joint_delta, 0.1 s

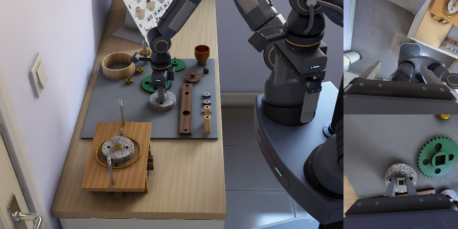R joints 41 33 11 105 -39 38 22, 392 -418 46, 0 0 -100, -40 -92 0, 26. L joints -23 -11 7 87 -17 112 24, 268 219 493, 0 0 -100, 0 -100 0, 110. Torso joints 583. Base. Camera 653 864 1070, -17 -74 -65, -97 25 -4

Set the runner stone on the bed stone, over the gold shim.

R500500500500500500500474 B500500500
